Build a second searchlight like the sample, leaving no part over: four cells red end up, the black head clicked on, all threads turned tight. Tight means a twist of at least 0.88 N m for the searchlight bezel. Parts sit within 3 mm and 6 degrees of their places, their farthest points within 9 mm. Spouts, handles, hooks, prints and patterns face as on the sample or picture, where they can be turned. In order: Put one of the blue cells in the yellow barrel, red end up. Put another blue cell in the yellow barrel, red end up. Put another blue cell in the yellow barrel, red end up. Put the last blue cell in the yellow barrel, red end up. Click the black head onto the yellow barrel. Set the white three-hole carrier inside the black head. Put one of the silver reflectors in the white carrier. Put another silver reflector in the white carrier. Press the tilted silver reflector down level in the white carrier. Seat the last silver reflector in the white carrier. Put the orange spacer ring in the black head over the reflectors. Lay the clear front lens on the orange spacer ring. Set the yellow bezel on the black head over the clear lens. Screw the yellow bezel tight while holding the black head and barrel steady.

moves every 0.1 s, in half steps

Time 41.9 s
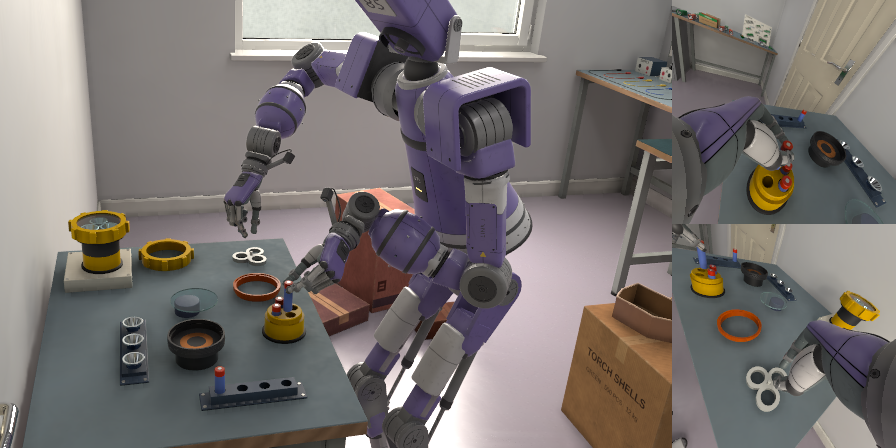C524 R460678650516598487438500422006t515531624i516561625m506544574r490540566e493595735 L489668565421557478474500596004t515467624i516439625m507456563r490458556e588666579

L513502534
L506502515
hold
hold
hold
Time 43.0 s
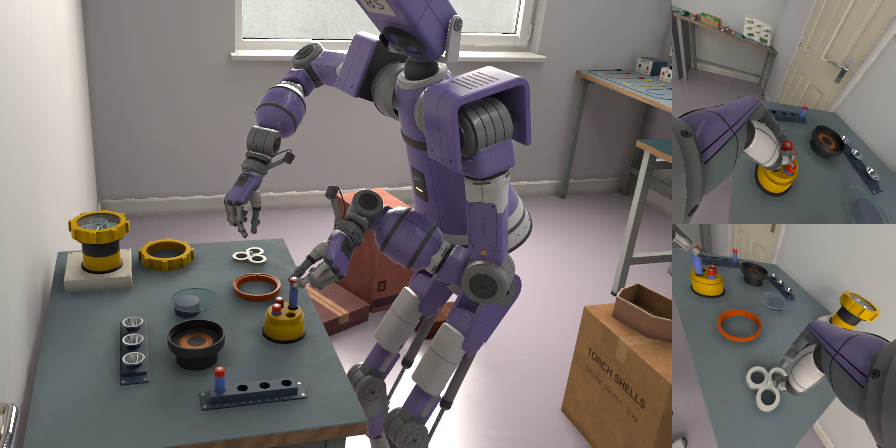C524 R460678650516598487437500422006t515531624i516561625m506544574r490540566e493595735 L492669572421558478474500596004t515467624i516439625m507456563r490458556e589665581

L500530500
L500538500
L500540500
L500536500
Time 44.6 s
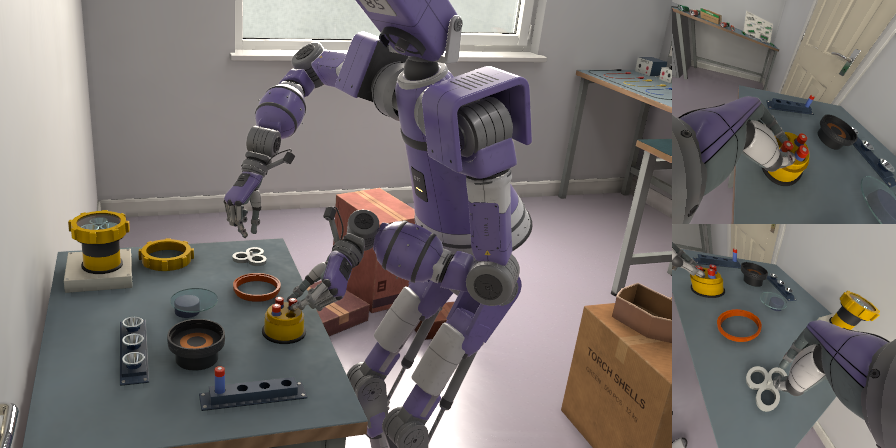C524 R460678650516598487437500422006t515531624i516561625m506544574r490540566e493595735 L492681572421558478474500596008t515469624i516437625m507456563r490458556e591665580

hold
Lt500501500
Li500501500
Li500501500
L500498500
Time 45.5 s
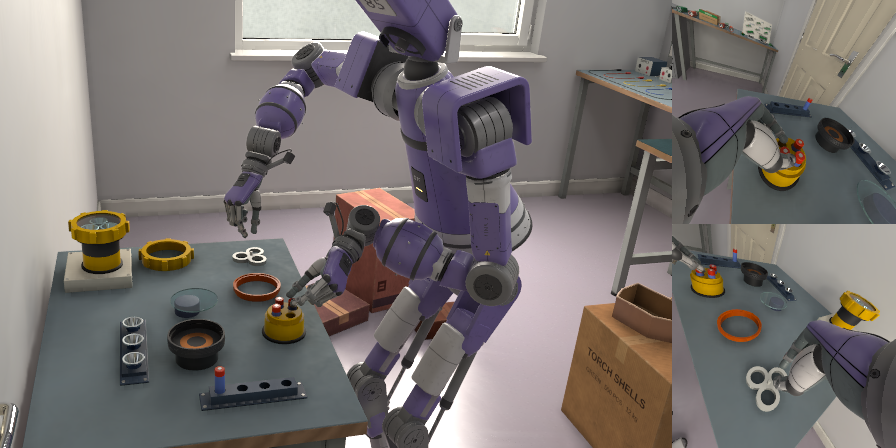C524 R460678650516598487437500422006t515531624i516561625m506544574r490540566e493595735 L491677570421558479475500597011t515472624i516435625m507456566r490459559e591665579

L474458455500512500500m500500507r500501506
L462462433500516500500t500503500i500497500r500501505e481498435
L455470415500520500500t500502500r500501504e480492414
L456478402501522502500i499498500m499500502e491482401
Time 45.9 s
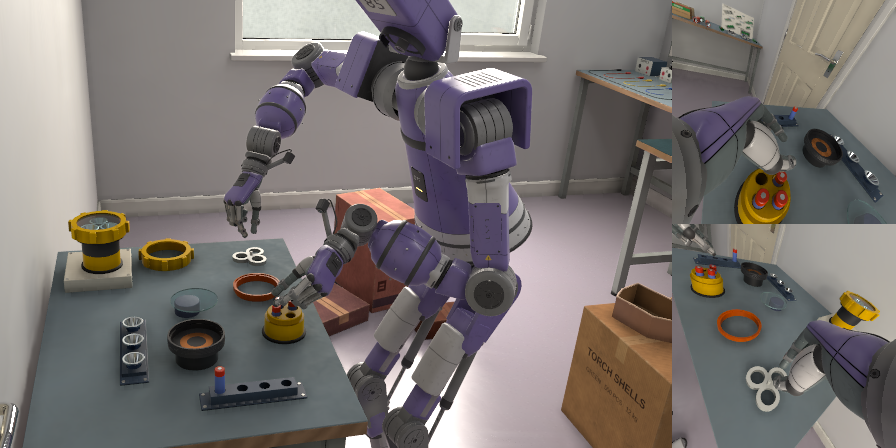C524 R460678650516598487437500422006t515531624i516561625m506544574r490540566e493595735 L484670558420558488485500599015t515474624i516432625m507456571r490460565e588664567

L466486393501524502500m499500502r500500501e505470391
L477494388500526500500e520456387
L483500385500526500500m500500502e529442387
L483508387500526500500e529432395
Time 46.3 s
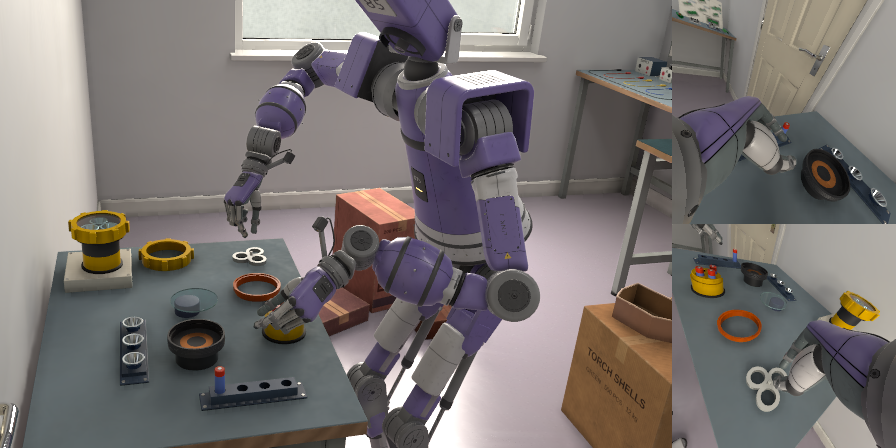C524 R460678650516598487437500422006t515531624i516561625m506544574r490540566e493595735 L478669535418558503504500600015t515474624i515432625m506457573r490460566e591656544

L480518390500526500500e520432408
L477524396500524500500e508440426
L476526407500520500500e496452443
L481524426500514500500e490466461
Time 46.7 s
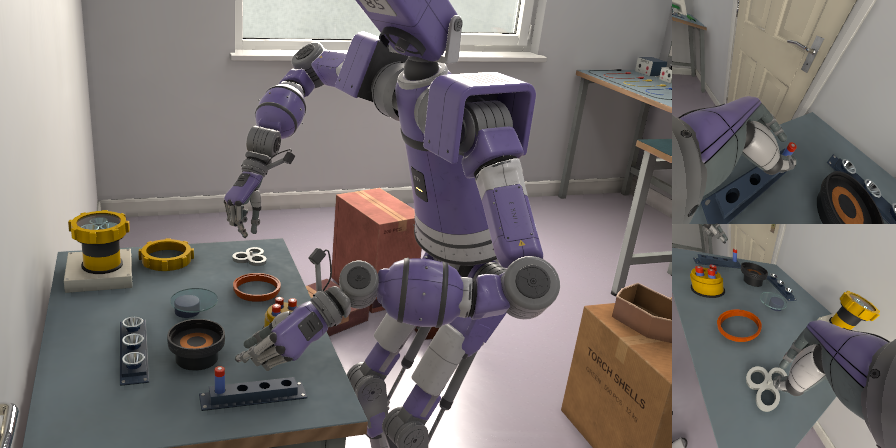C524 R460678650516598487437500422006t515531624i516561625m506544574r490540566e493595735 L474672515420557517521500598015t515474624i515431625m506457574r490460566e592643528

L487522452500510500500
L493516475
hold
hold
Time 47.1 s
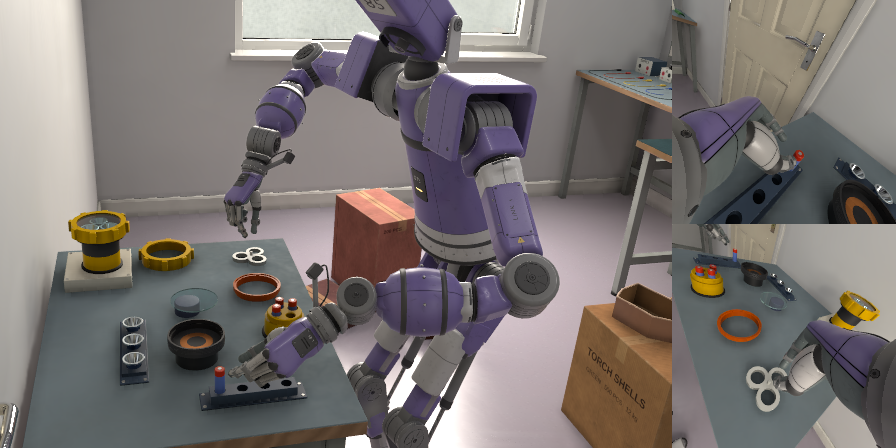C524 R460678650516598487437500422006t515531624i516561625m506544574r490540566e493595735 L472675508421557521526500597015t515474624i515431625m506457574r490460566e591641525

hold
hold
L500500500
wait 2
L496504501
L490508503
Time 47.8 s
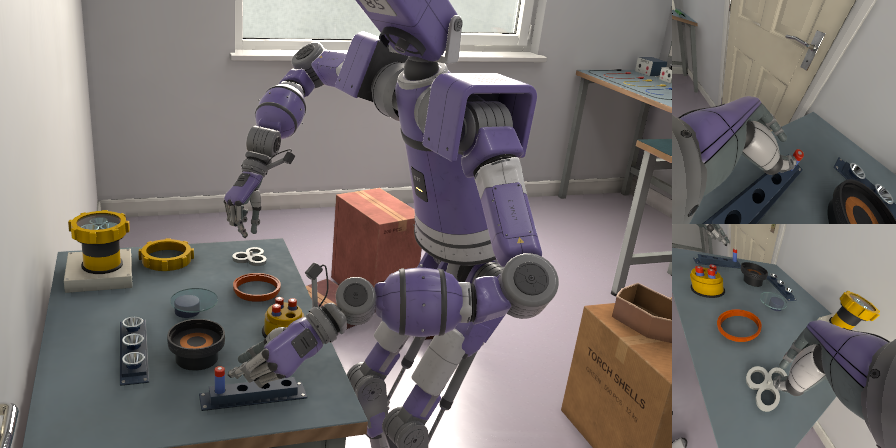C524 R460678650516598487437500422006t515531624i516561625m506544574r490540566e493595735 L472676508421557521525500597015t515474624i515431625m506457574r490460566e591641525

L479514506
L471518508
L471522509
L473520509t500497500i500503500
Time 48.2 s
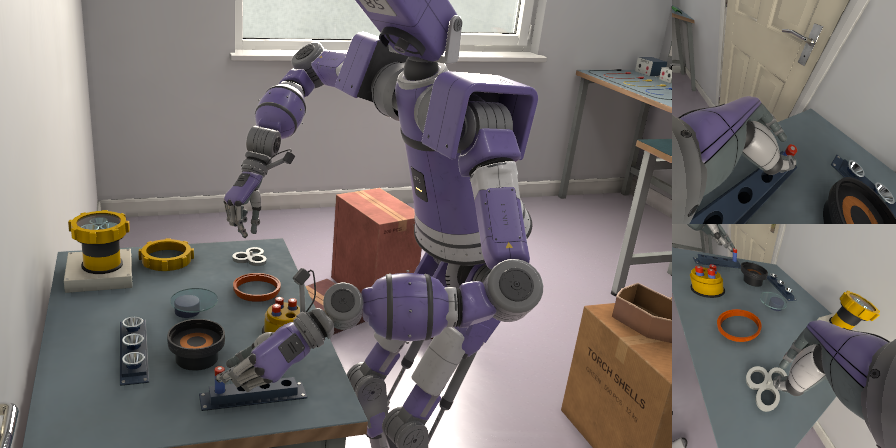C524 R460679650516598487437500422006t515531624i516561625m506544574r490540566e493595735 L467679509421557521525500597015t515474624i515431625m506457574r490460566e585645528

L483514505t500495500i500505500
L490506503
L496504501t500496500i500505500
Lt500496500i501505500
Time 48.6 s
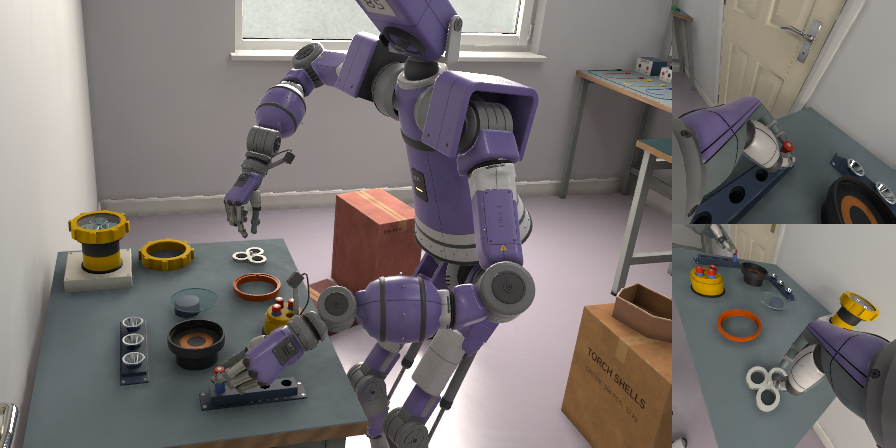C524 R460678650516598487438500422006t515531624i516561625m506544574r490540566e493595735 L464681510421557521525500597007t515469624i515437625m506457574r490460566e583647529

Lt500496500i501505500
Lt500498500i501505500
Lt500497499i500504499
Lt501492497i501508497m500500498r500499498
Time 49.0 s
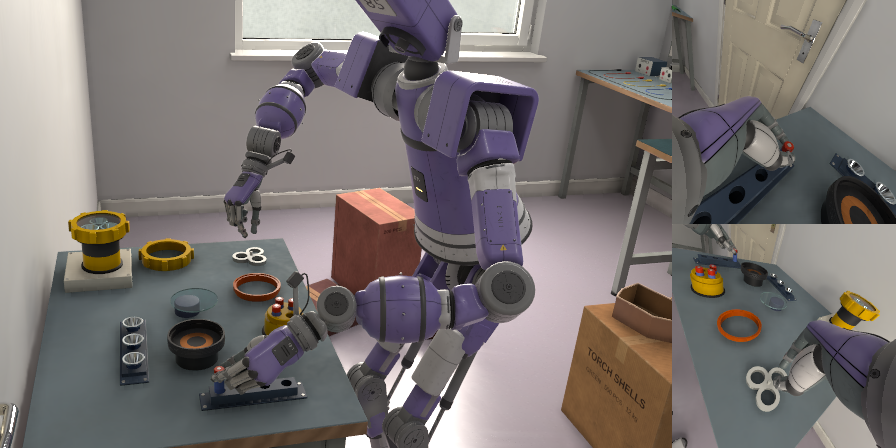C524 R460678650516598487437500422006t515531624i516561625m506544574r490540566e493595735 L464681510421557521525500597006t515469625i516439626m506456574r490460566e583647529

L500498500t501488496i501511496m500500497r500500497
L500492500
L500482500m500500497r500500497
L500468500t501489497m500500497r500500497
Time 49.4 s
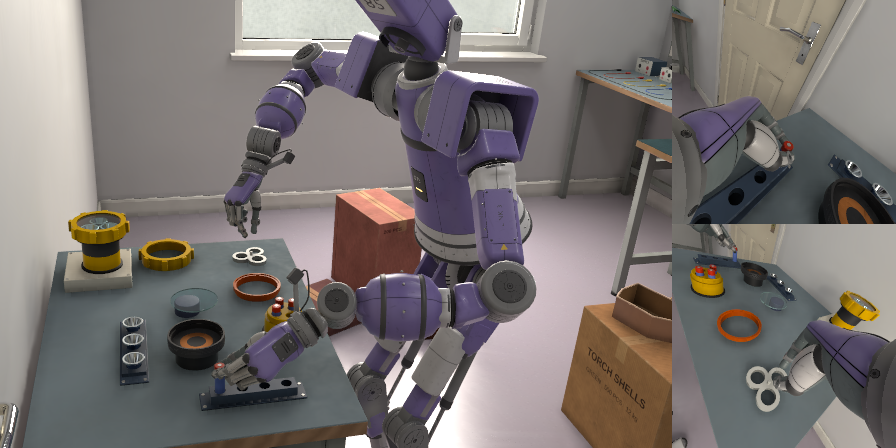C524 R460678650516598487437500422006t515531624i516561625m506544574r490540566e493595735 L464679510421557521525500597004t515467624i516440625m506456571r490460562e583646529

L501456502m500500497e504476476
L504448509500504500500m500500497r500499497e509470471
L511448520502508499500
L523462542502516499500m500500497r500499497
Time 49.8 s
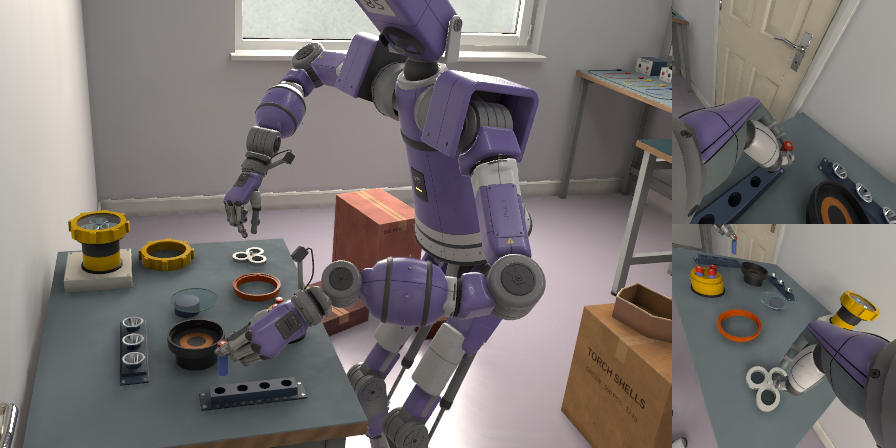C524 R460679650516598487438500422006t515531624i516561625m506544574r490540566e493595735 L465669513422557524529500596004t515467624i516440625m506456568r490459559e585641524

L533476564500524500500
L544492582500530500500m500500497r500499498
L548500591500532500500
L550502597500534500500t502489497m500499497r500499499e543468489
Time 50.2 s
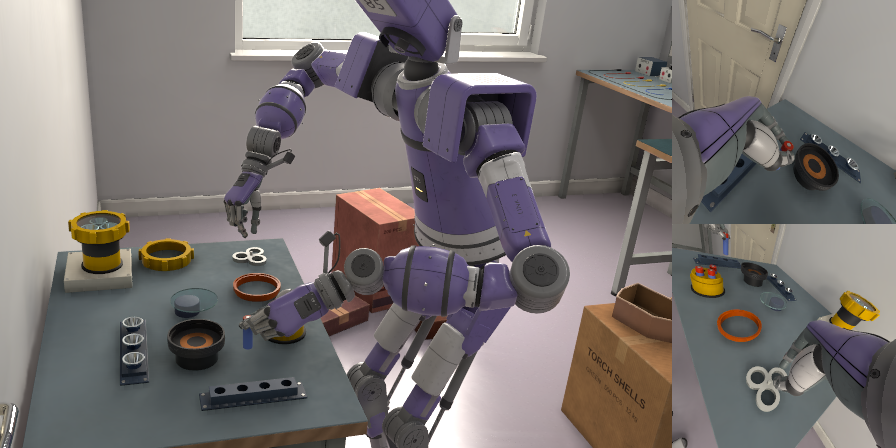C524 R460678650516598487438500422006t515531624i516561625m506544574r490540566e493595735 L475667531428558539548500588004t515467624i516440625m506456565r490458556e594636521

L550502597500536500500e536466489
L550504597500536500500e532468490
L549504595500536500500
L543504586502532499500
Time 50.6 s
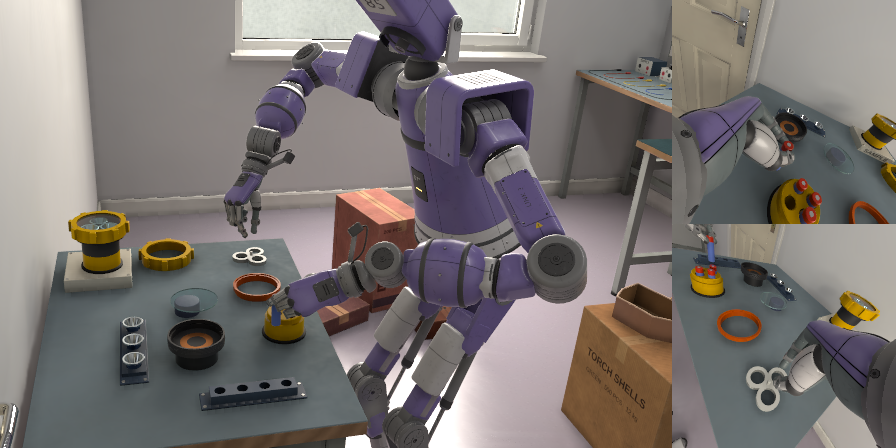C524 R460678650516598487437500422006t515531624i516561625m506544574r490540566e493595735 L484667550439558554567500574005t515467624i515440625m506455563r490457556e601629520

L537502573502526501500
L528502553501520502500
L516500531500512500500
L506500515
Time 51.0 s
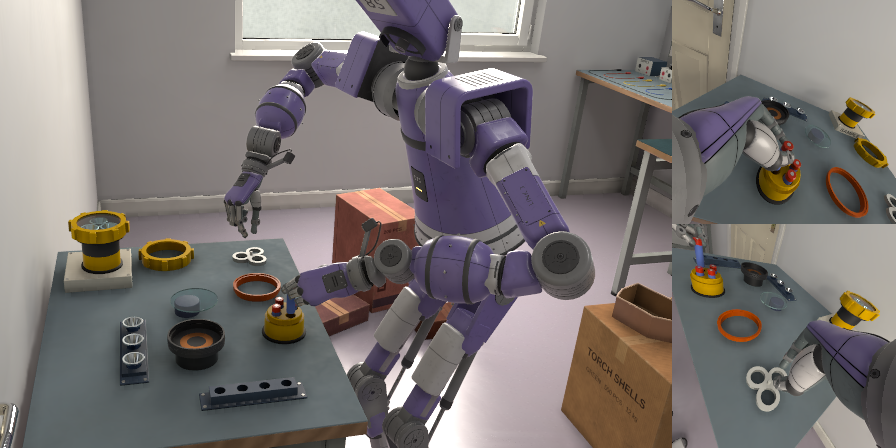C524 R460678650516598487437500422006t515531624i516561625m506544574r490540566e493595735 L491668563448557563577500564005t515467624i515440625m506455563r490457556e603628520

L501500504500502500500
L500500500500502500500
hold
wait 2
L500502500
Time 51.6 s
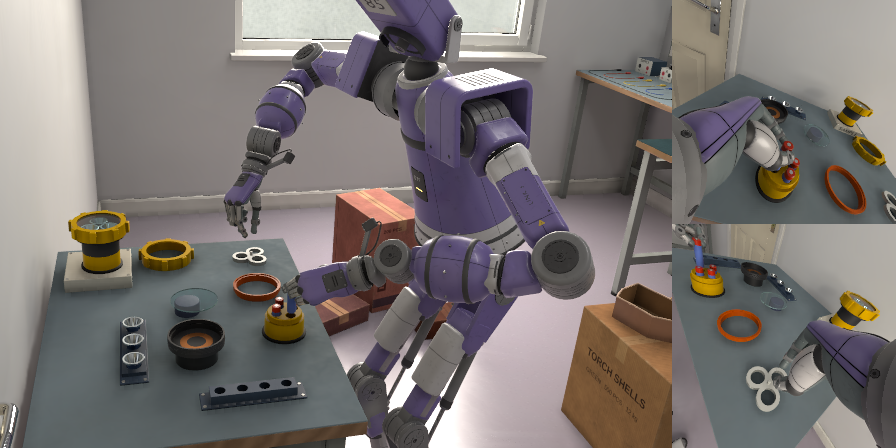C524 R460678650516598487437500422006t515531624i516561625m506544574r490540566e493595735 L491668563448557564578500563005t515467624i515440625m506455563r490457556e603627519

L500506500501500502500
L500512500
L500520500499500502500
L500530500
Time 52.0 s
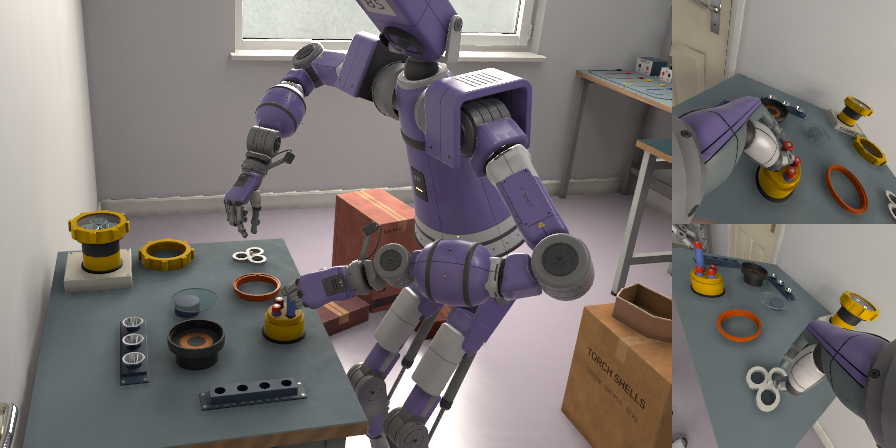C524 R460678650516598487437500422006t515531624i516561625m506544574r490540566e493595735 L491670563448557564578501563005t515467624i515440625m506455563r490457556e603629521

L500538500
L500538500
L500536500
L502530499
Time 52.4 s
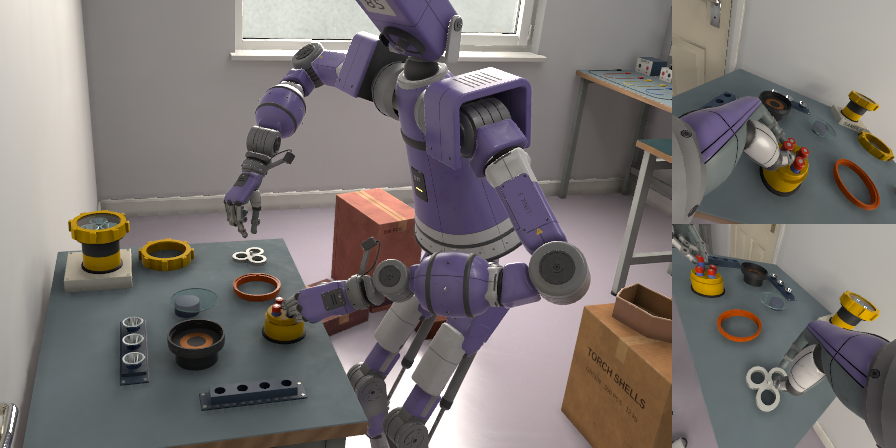C524 R460678650516598487437500422006t515531624i516561625m506544574r490540566e493595735 L491677563447557563578502563005t515467624i515440625m506455563r490457556e604634524

L502520499
L500510500
hold
hold
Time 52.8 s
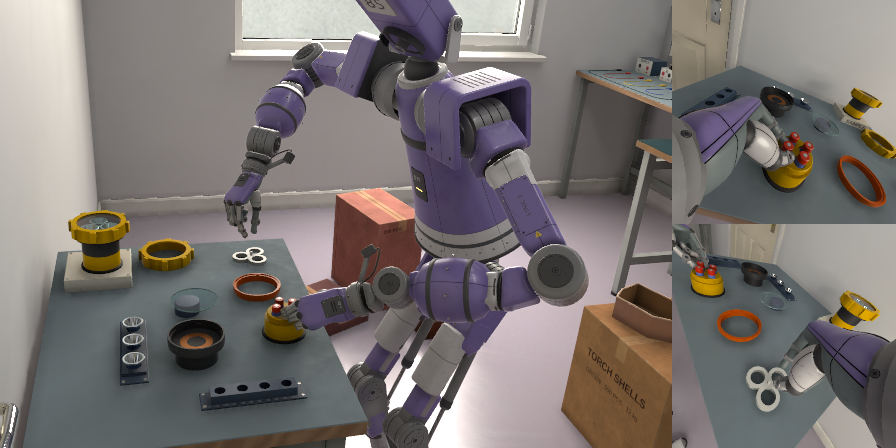C524 R460678650516598487437500422006t515531624i516561625m506544574r490540566e493595735 L491681563447557563578502563005t515467624i515440625m506455563r490457556e604635526

hold
Lt501495499i501506499
Lt501500500i500501500
Lt500501500i500499500
Lt500502500i500498500
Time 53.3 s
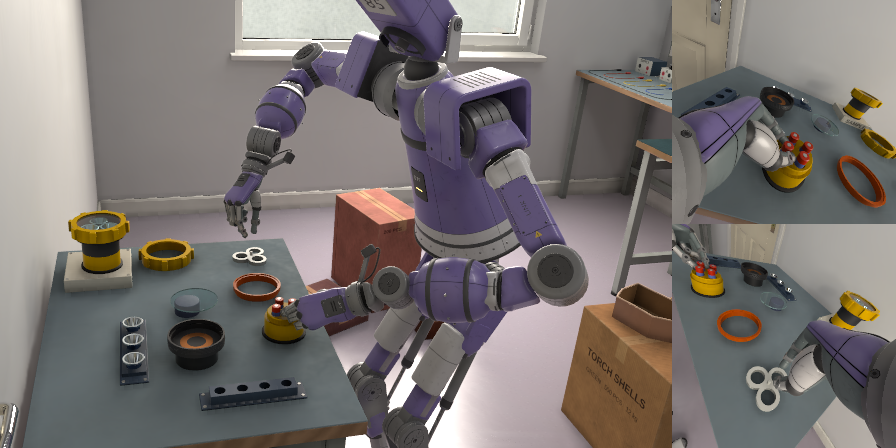C524 R460678650516598487437500422006t515531624i516561625m506544574r490540566e493595735 L491681563447557563578502563007t515469624i515438626m506455563r490457556e604635526

Lt500502500
Lt500503500i500497500
Li500497500m500500501r500500501
Lm500501505r500501505
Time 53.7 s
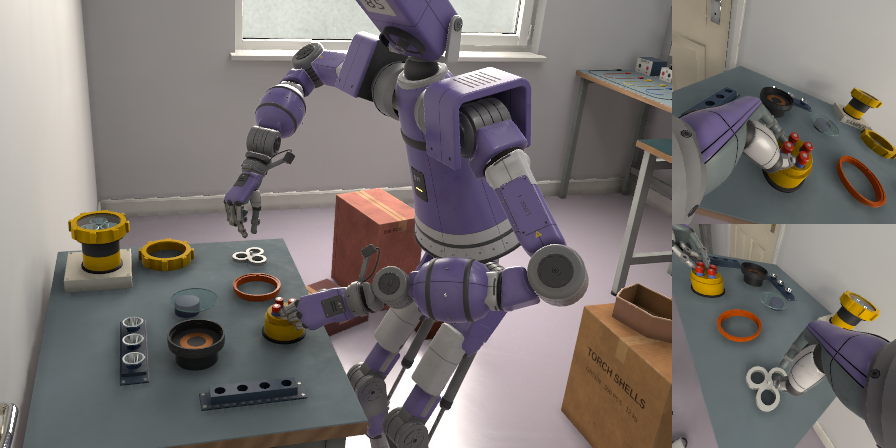C524 R460678650516598487437500422006t515531624i516561625m506544574r490540566e493595735 L491681563447557563578502563012t515472624i516435626m506455563r490457556e604635526

Lt500501500m500501504
Lm500501507r500501505
Lr500501505
Lr500501505
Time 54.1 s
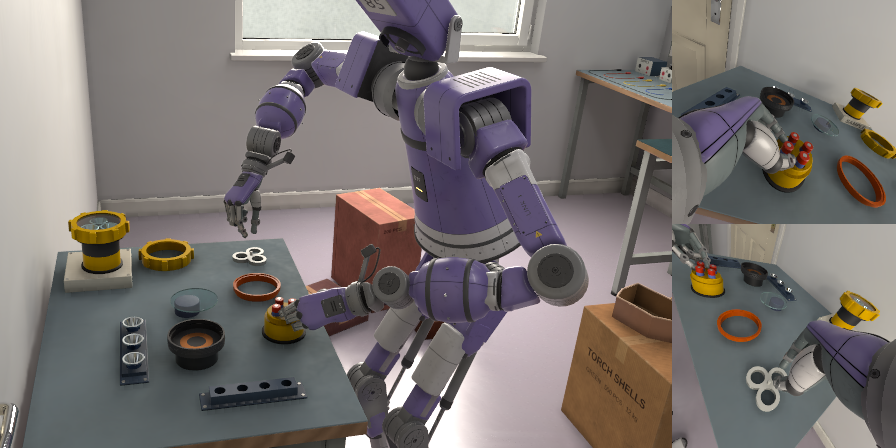C524 R460678650516598487437500422006t515531624i516561625m506544574r490540566e493595735 L491681563447557563578502563012t515472624i516434626m506456570r490459563e604635526

Lm500500502
L500498500m500500502
L500492500m500500502
L500480500m500500502
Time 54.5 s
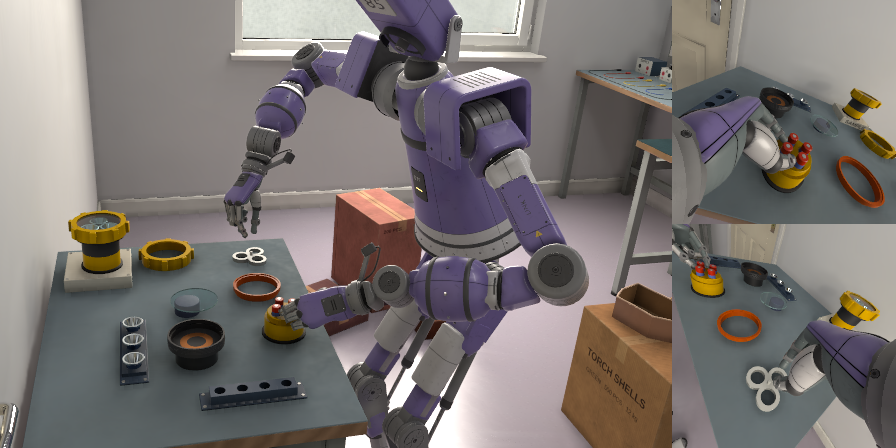C524 R460678650516598487437500422006t515531624i516561625m506544574r490540566e493595735 L491680563447557563578502563012t515472624i516434626m507457572r490459566e604635525

L500468500m500500502
L500458500e496474478
L500460500e496474476
L500468500
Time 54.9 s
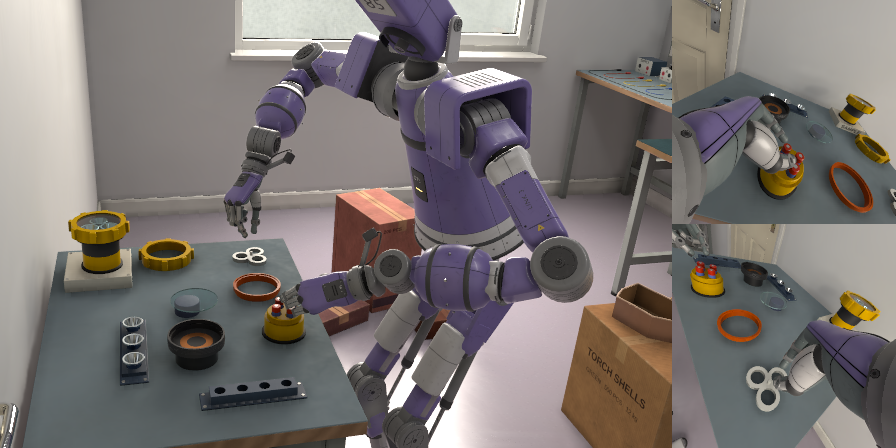C524 R460679650516598487438500422006t515531624i516561625m506544574r490540566e493595735 L491673563447557563578502563012t515472624i516434626m507457574r490459566e603631522

L499480498
L500490500
L500498500
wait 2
Lt500503501i499496500m500500501
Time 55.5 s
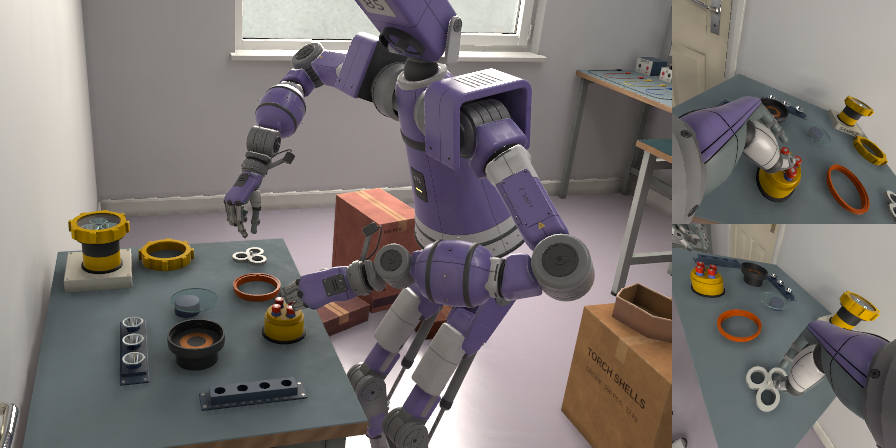C524 R460678650516598487437500422006t515531624i516561625m506544574r490540566e493595735 L491670563447557563578502563012t515472624i516434626m507457574r490459566e603629520

Lt499517502i499479499m499498508r500500506
Lt499538498i500461495m497474534r498491529
Lt499552488i503447485m496435539r497453548
Lt500547482i503458484m497420524r496424538
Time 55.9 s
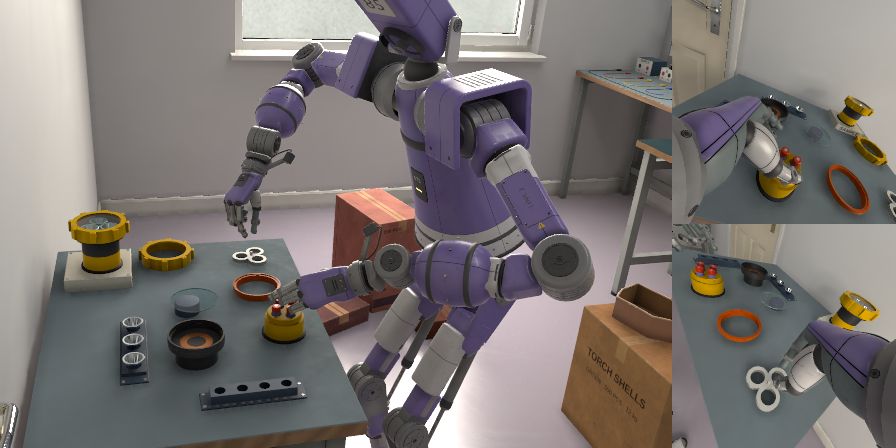C524 R460678650516598487437500422006t515531624i516561625m506544574r490540566e493595735 L491670563447557563578502563074t514505624i515398622m504435607r488452595e603629520

Lt499530484i506475487m500439504r495421511
Lt501513490i504488492r502454494
Lt501505495i503495496m501488495r502482493
Lr503491495
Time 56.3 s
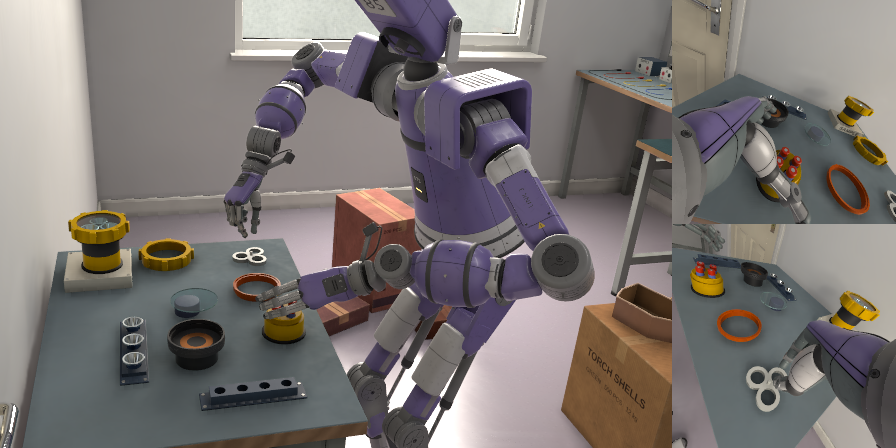C524 R460678650516598487437500422006t515531624i516561625m506544574r490540566e493595735 L491670563447557563578502563096t515535608i521371608m504374611r487376609e603629520

L497502497500498500500t500494506i500507506m500504505r501502503
L492502492500494500500t500488509i500512510m500512510r500509508
L480504487500488500500t500488509i500512510
L467506477499480498500t500496502i500501500m500501499r500505503
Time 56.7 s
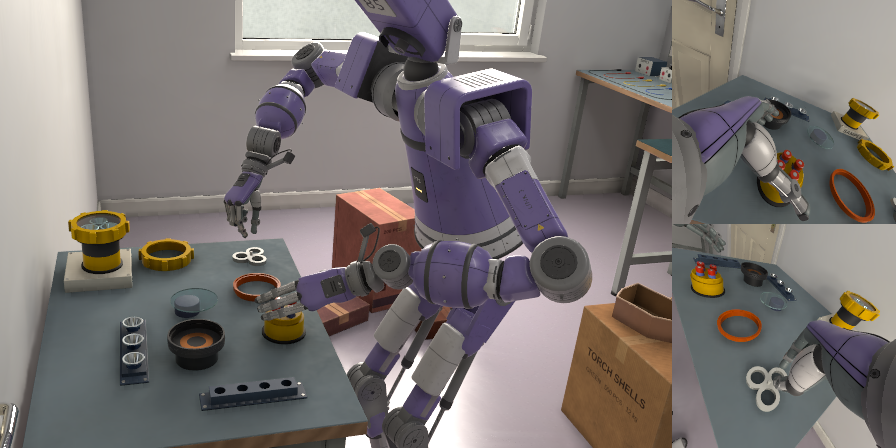C524 R460678650516598487437500422006t515531624i516561625m506544574r490540566e493595735 L490670562446557562576502565096t515529614i521378614m504379616r488379613e603631522

L457508468499474496500t500497501i500501499m500500498r500502501
L449508462499470496500t500503498i500502501m500502501
L444510459499466496500t500501500i500503503m500503504e459554533
L442510459499464496500t500498501m500503503e452554537
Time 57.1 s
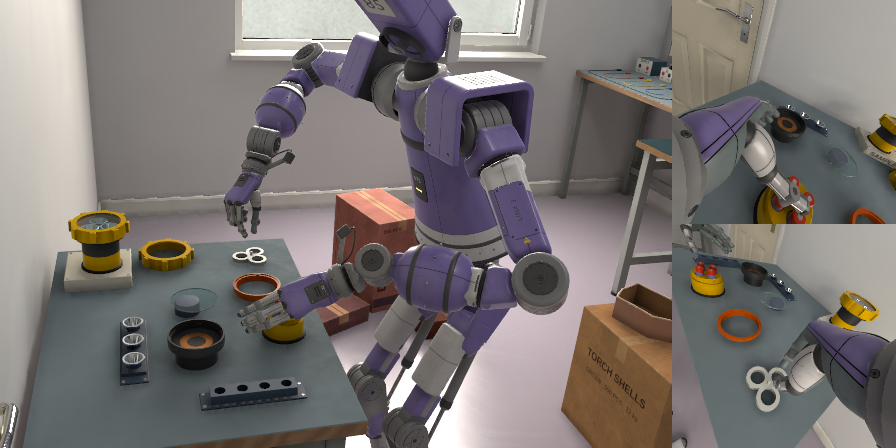C524 R460678650516598487437500422006t515531624i516561625m506544574r490540566e493595735 L478672553435559548559500581096t515526615i521382617m504382618r488382615e596642527

L441512457497464497500t500497501i500500499m500499499e446554541
L441512457497466497500t500492503i500503501m500502500e443550544
L444510461499468498500t500499501i500501500m501500500e441544542
L452508465499470498500t500499501i500502502m500502501e444534537
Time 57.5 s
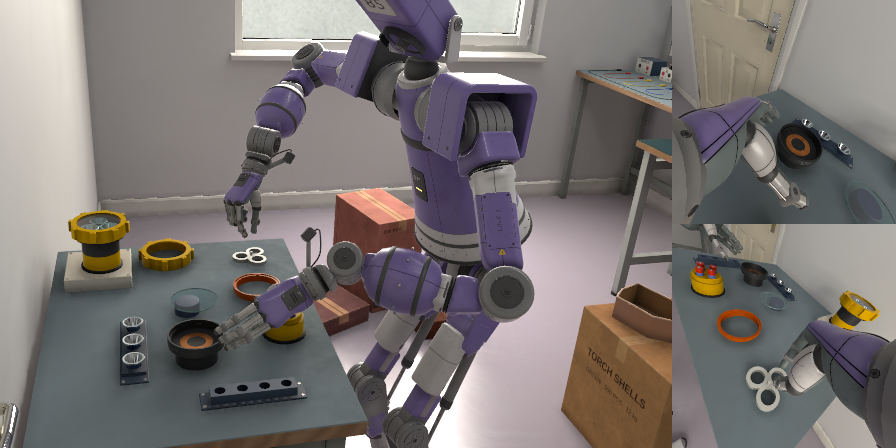C524 R460678650516598487437500422006t515531624i516561625m506544574r490540566e493595735 L466674543426560530538500593096t515520617i521384617m504383618r488382615e584652536

L462508473499476496500t500497502i500503502m500502501
L475504482498484499500t500492503i500505503m500503502
L485502491t500502499i500499499m500499500
L495500497500496500500
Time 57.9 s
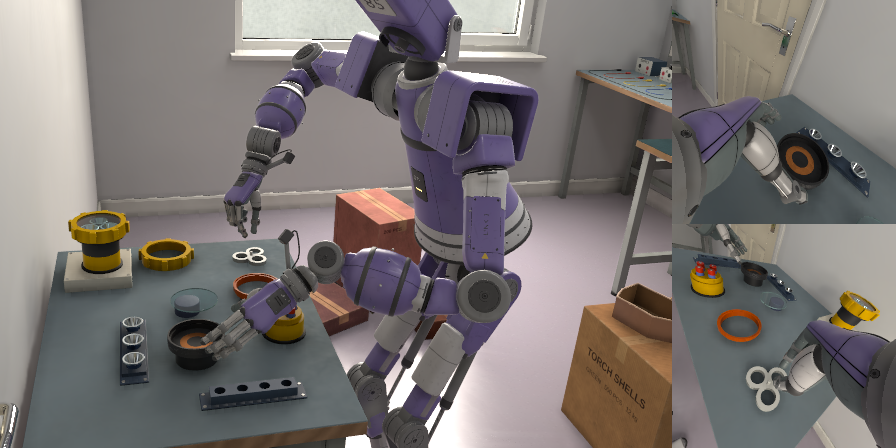C524 R460679650516598487437500422006t515531624i516561625m506544574r490540566e493595735 L459676539424562520526500597096t515517620i521388620m504385620r488382615e576655540

L499500498
hold
Li500499500
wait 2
L496502501
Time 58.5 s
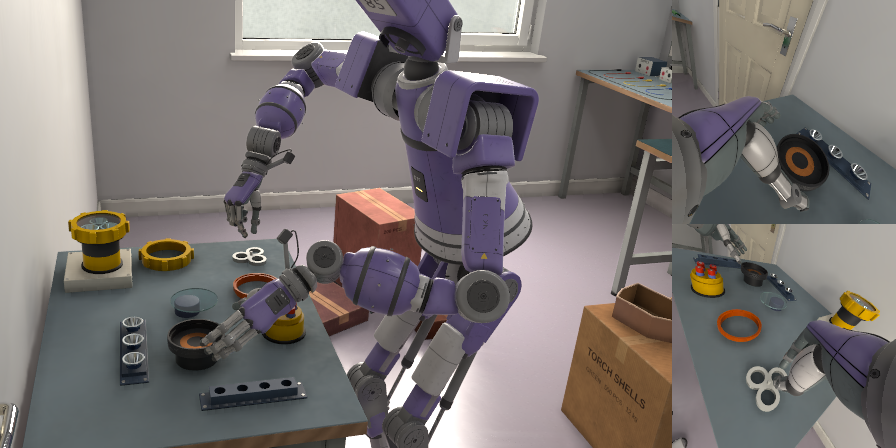C524 R460678650516598487437500422006t515531624i516561625m506544574r490540566e493595735 L459676538424562520525500597096t515523617i521383618m504383619r488382615e576656541

L492506502
L485512506
L479518507
L471524509
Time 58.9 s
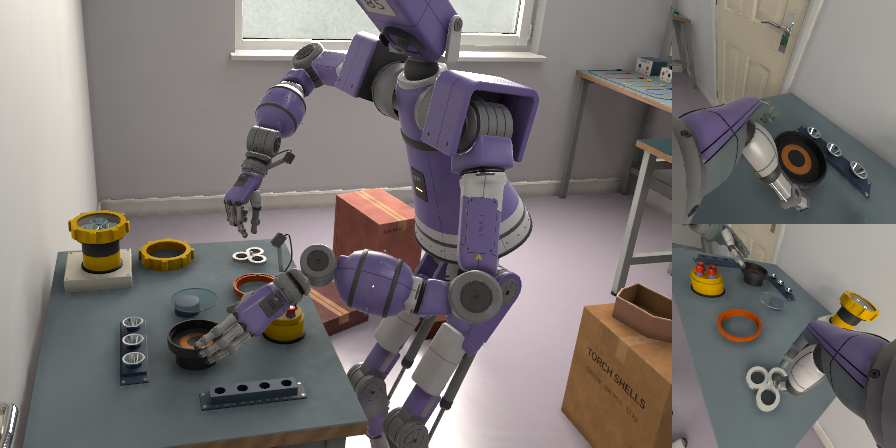C524 R460678650516598487437500422006t515531624i516561625m506544574r490540566e493595735 L456679539424562520525500597096t515523617i521383618m504383619r488382615e573657542

L468526510
L467526509
L471524508
L477520506
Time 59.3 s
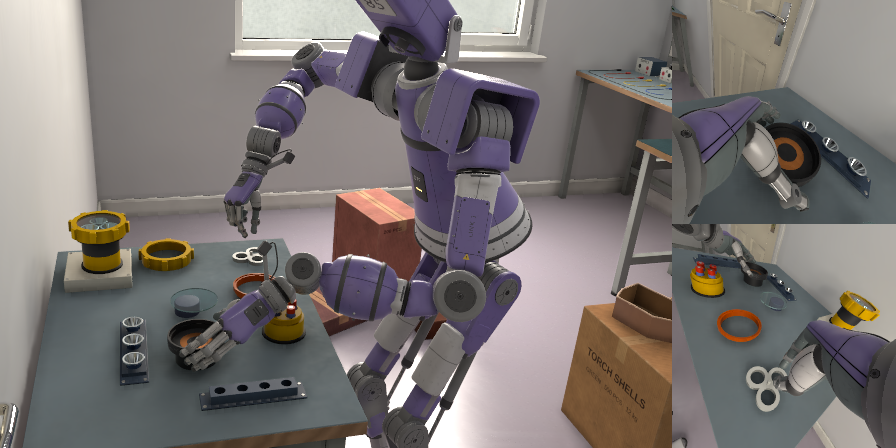C524 R460678650516598487437500422006t515531624i516561625m506544574r490540566e493595735 L449684541424562520525500597096t515523617i521383618m504383619r488382615e567659547

L481516505498500501500t500499501i500503502m500503502r500503502
L486512504t500496503i500505503m500505503r500505503
L492508502i500505503m500505503r500505503
Lt500496502i500505503m500505503r500505503
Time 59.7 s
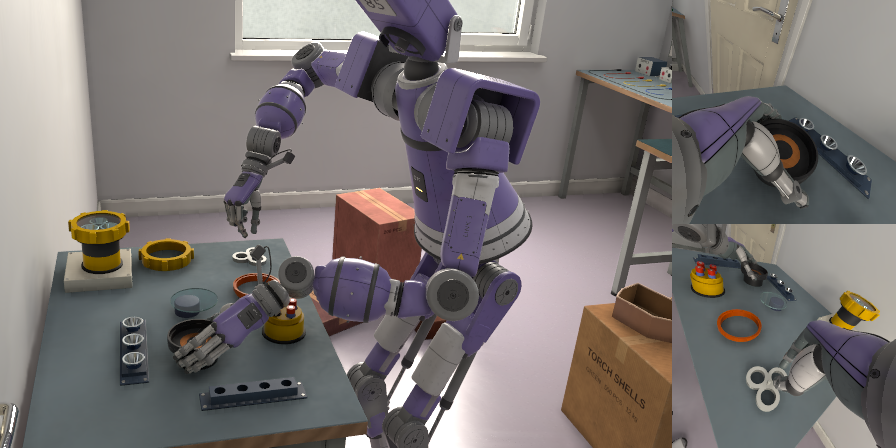C524 R460678650516598487437500422006t515531624i516561625m506544574r490540566e493595735 L447686542424562520525500597096t515520619i521388620m504388622r488387618e564659549

Li500504503m500505503r500504503
Lt500496502i500505503m500505503r500504503
Lt500496503i500502501m500505502r500505502
Lt500501500i500501500m500505501r500506501
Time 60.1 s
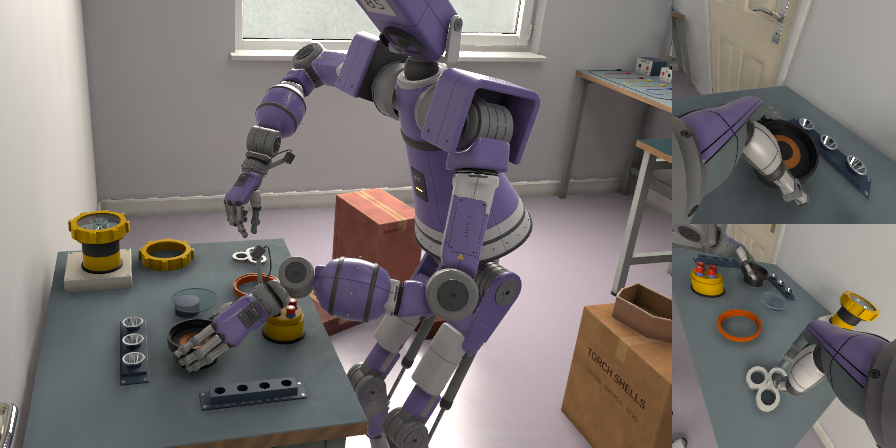C524 R460678650516598487437500422006t515531624i516561625m506544574r490540566e493595735 L447686542424562520525501597096t515518621i521389622m504394625r488393621e564659549

Lt500500499m500505500r500506501
Lm500506500r500506500
Lm500506500r500505500
Lm500506500r500505500
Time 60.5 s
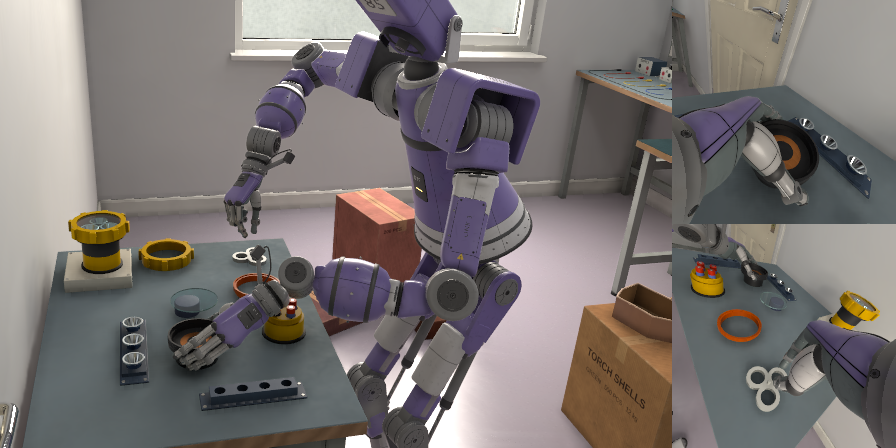C524 R460678650516598487437500422006t515531624i516561625m506544574r490540566e493595735 L447686542424562520525500597096t515518619i521390622m504400625r488400621e564659549

Lt500501500m500501500r500505500
Lt500491503i500507502m500502500r500501500
Lt500479505i500513504m500505501r500499500
L500498500t500471505i499517504m500509500
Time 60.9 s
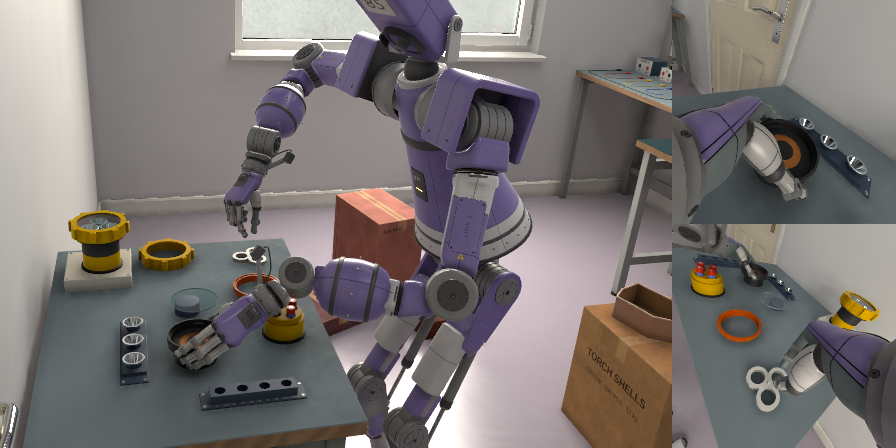C524 R460678650516598487437500422006t515531624i516561625m506544574r490540566e493595735 L447686542424562520525500597096t515511622i522393623m504400625r488402622e564659549

L502492501i499516504m500511501
L502484501500498500500i499518505m501513500r500501500e502496491
L510466506500494500500m501513500
L518448512500488500500i499518505
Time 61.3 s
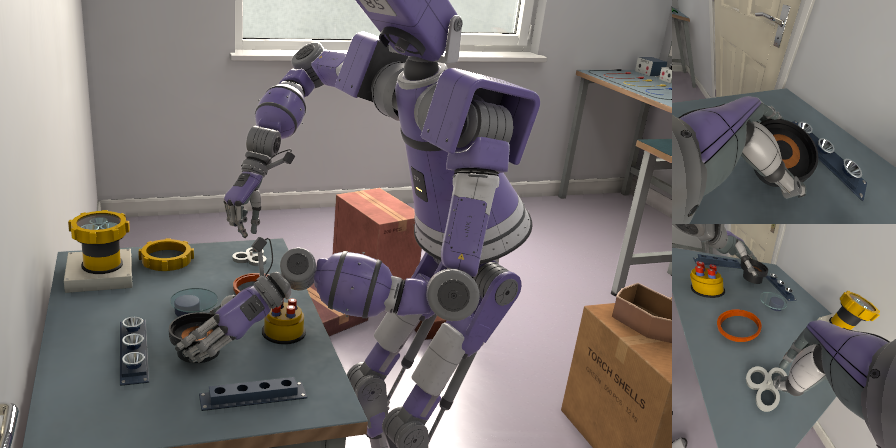C524 R460678650516598487437500422006t515531624i516561625m506544574r490540566e493595735 L448681543423562517522500597096t515510622i522392623m503401625r488402622e565659548

L533434523500482500500
L545428532500478500500e508514529
L556434539500476500500e510516537
L565444545500474500500t500480503i497520505e514518546
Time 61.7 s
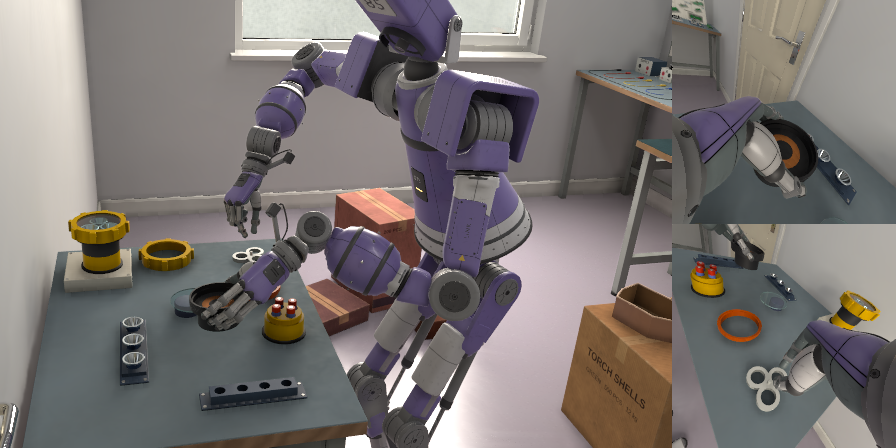C524 R460679650516598487438500422006t515531624i516561625m506544574r490540566e493595735 L458667549421562505506500600096t515510622i522392623m503401625r488402622e567662554

L573460551500474500500e520520555
L576474553500474500500e525518558
L579488556500474500500e531516562
L579500556500474500500e537512563
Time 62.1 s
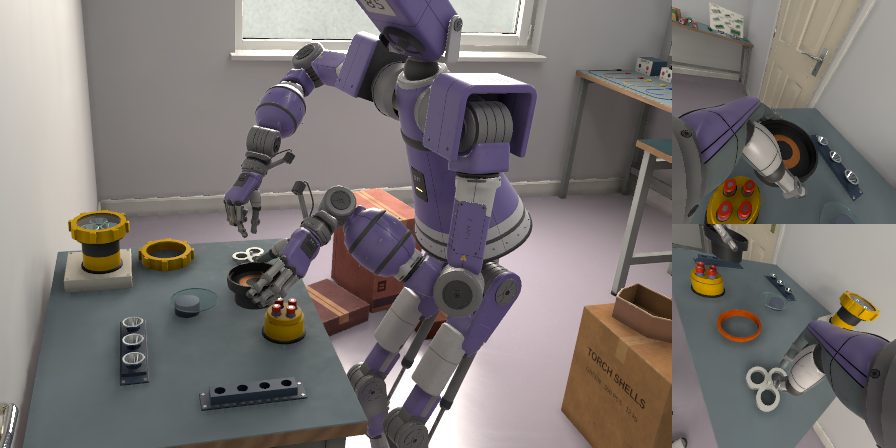C524 R460678650516598487438500422006t515531624i516561625m506544574r490540566e493595735 L474662560422562490487500599096t515511622i522392623m503402625r488402622e572665565

L573512549500476500500e539510556
L562518542500480500500e537506546
L542518528500486500500e526502530
L525512518500492500500t499479503m503511500
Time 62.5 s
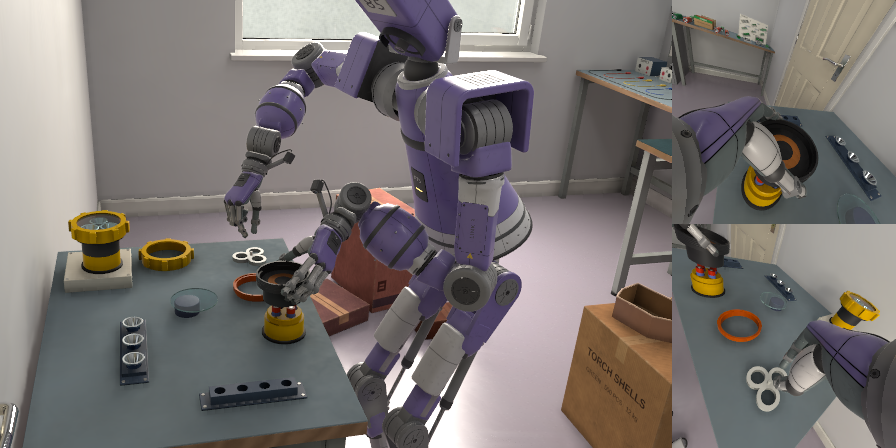C524 R460678650516598487438500422006t515531624i516561625m506544574r490540566e493595735 L486665567424561480475500597096t515511622i522392623m503402625r488402622e579667575

L513506509500496500500
hold
L500502500
hold
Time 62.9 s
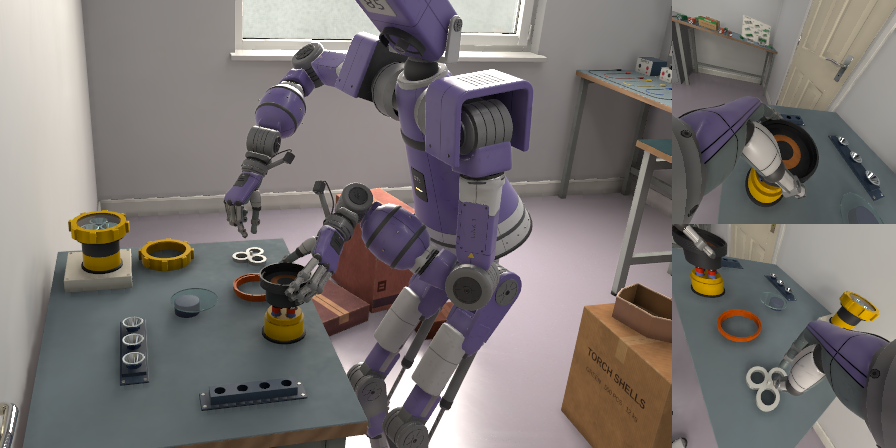C524 R460678650516598487437500422006t515531624i516561625m506544574r490540566e493595735 L487666568424561479474500596096t514511622i522392623m504402625r488402622e580667576

hold
hold
Lt500480502i497521504m502512500
L500502500502500501500
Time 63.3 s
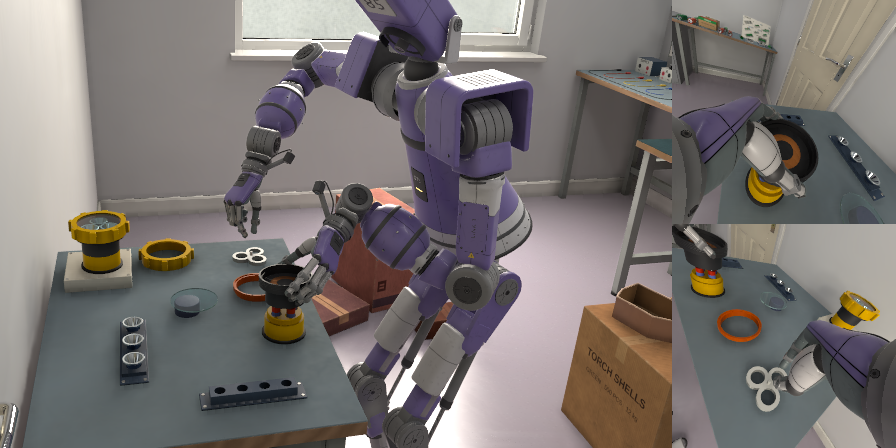C524 R460678650516598487437500422006t515531624i516561625m506544574r490540566e493595735 L487666568424561479474500596096t515510623i522393623m504401625r488402622e580667576

L500506500504500501500
L499512498505500503500t500482502m502514500
L499524498
L500534500
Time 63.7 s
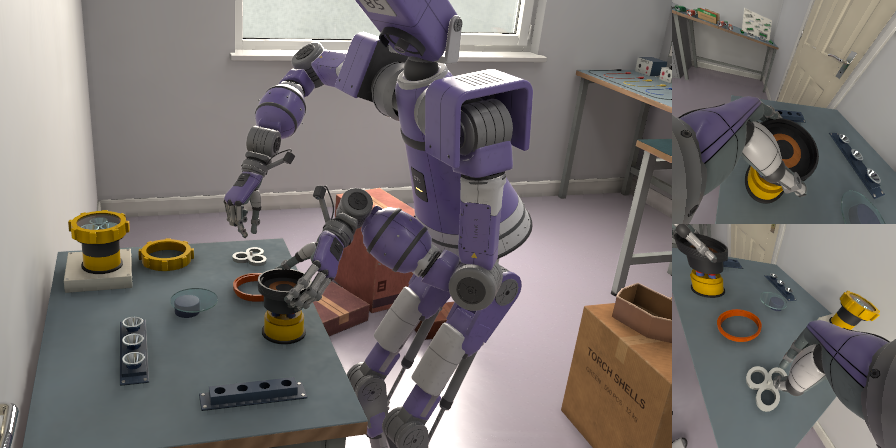C524 R460678650516598487437500422006t515531624i516561625m506544574r490540566e493595735 L487669567423561481474497596096t516510623i521393623m504400625r488402622e582666576

L500536500
L500530500t498483502m502515500
L500520500
L501518502t492483502i497520505
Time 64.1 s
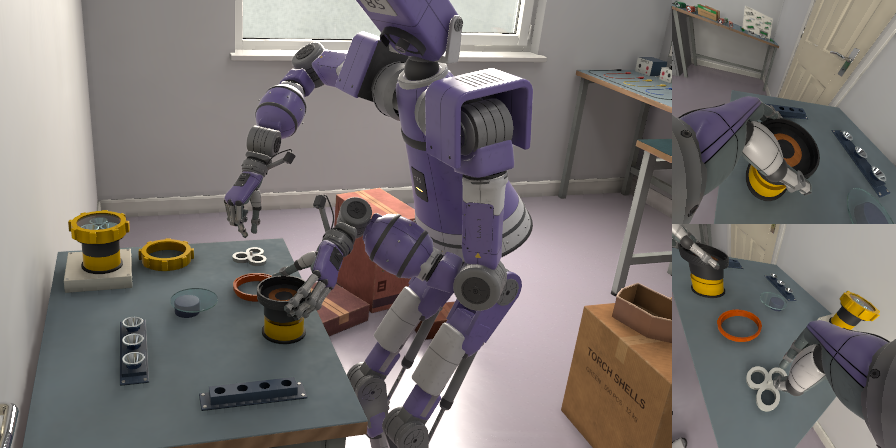C524 R460678650516598487437500422006t515531624i516561625m506544574r490540566e493595735 L487675568423561481474496596096t521511623i521394623m503401625r488402622e584666576

Lt488482502
L499502498500500500500
L499502498t493482502m503513501
hold
